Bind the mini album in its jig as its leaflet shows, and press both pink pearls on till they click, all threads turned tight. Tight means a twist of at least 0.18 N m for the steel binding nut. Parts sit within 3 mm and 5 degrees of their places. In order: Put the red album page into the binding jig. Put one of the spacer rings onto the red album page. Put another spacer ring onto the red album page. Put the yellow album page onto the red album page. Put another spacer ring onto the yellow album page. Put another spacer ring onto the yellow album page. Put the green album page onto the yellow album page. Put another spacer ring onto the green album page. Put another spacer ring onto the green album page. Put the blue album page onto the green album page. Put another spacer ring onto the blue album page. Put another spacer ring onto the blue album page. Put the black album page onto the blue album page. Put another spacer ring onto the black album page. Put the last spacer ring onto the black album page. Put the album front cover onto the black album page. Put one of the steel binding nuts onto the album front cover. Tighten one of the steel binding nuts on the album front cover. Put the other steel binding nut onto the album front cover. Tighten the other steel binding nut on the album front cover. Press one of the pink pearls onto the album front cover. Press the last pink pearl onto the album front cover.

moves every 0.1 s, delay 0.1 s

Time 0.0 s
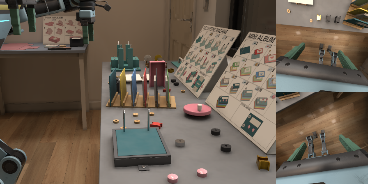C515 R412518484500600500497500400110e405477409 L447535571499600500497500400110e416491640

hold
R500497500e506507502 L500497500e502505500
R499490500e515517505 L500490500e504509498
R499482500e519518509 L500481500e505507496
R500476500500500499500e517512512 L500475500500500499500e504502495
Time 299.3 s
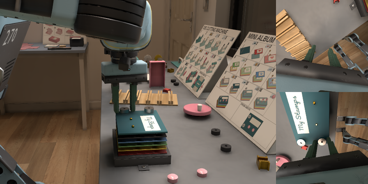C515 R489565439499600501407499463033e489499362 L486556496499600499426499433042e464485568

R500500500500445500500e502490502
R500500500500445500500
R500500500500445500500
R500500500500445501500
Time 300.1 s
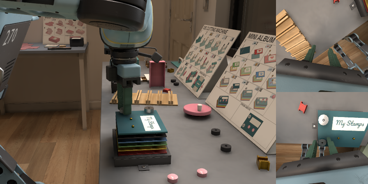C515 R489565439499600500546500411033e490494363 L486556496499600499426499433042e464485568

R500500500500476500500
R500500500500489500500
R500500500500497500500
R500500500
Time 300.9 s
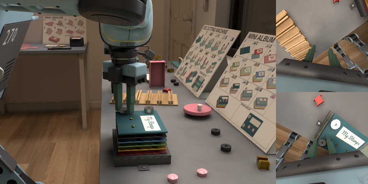C515 R489565439499600499577500436026e490492364 L486556496499600499426499433042e464485568

R500500500500530500500
R500500500500546500500
R500500500500554500500e499504499
R500500500500555499500
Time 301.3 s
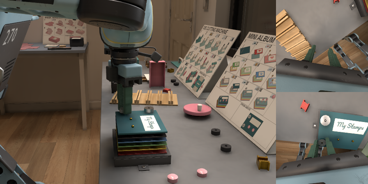C515 R490565439499600500534500406025e490494363 L486556496499600499426499433042e464485568

R499500501500555499500
R499500501500555499500
R500500501500555499500e500504499
R500500501500555500500
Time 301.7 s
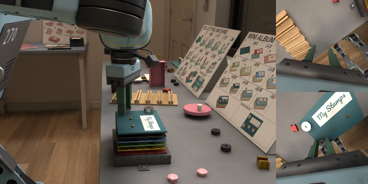C515 R489565439499600499454499411025e489496363 L486556496499600499426499433042e464485568

R500500501500555499500
R500500501500555499500
R500500501501555499500e499505499
R500500501501555499500
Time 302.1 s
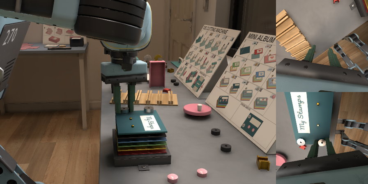C515 R489565438499600499403499475025e489499363 L486556496499600499426499433042e464485568

R501500501500555499500
R501500501500555499500
R501500501500556498500e499505500
R501500501500556498500
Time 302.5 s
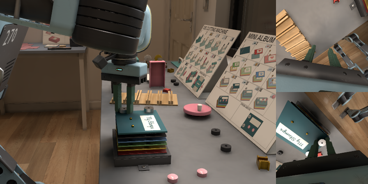C515 R489565439498600500416499554025e488502362 L486556496499600499426499433042e464485568

R501500501500555498500
R501500501499555499500
R501500500499555499500e499506501
R501500500499553499500
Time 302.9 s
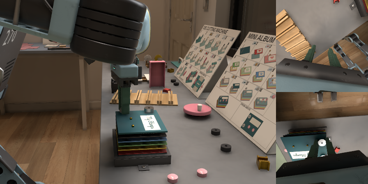C515 R489565439499600500484500599025e488506362 L486556496499600499426499433042e464485568

R501500500499543499500
R501500500499533499500
R501500500499528500500
R501500500499526500500
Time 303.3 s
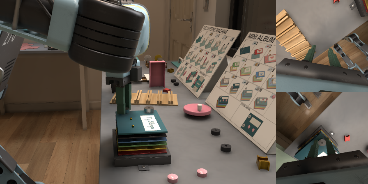C515 R489565439499600500543501590025e487508362 L486556496499600499426499433042e464485568

R501500500500526499500e500501500
R501500499500525499500
R501500499500519500500
R501500499500513500500
